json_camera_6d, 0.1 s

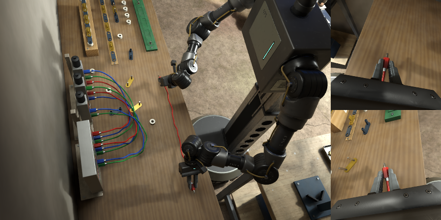R -19 -169 1498, -48 -10 87, 85 -31 43, 16. L 124 344 1232, 6 92 38, -96 15 -23, 16. Base. Camera 2125, 10 -48 -87
{"right": {"position": [-0.019, -0.169, 1.498], "rotation": [-0.227, -0.946, -0.232, 0.849, -0.309, 0.429], "gripper": 0.016}, "left": {"position": [0.124, 0.344, 1.232], "rotation": [0.270, 0.350, -0.897, -0.961, 0.153, -0.230], "gripper": 0.016}, "base": [0.000, 0.000, 0.000]}

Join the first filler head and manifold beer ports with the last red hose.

{"right": {"position": [-0.022, -0.194, 1.457], "rotation": [-0.198, -0.956, -0.216, 0.820, -0.283, 0.497], "gripper": 0.000}, "left": {"position": [0.118, 0.315, 1.193], "rotation": [0.291, 0.351, -0.890, -0.956, 0.079, -0.282], "gripper": 0.000}, "base": [0.000, 0.000, -0.001]}
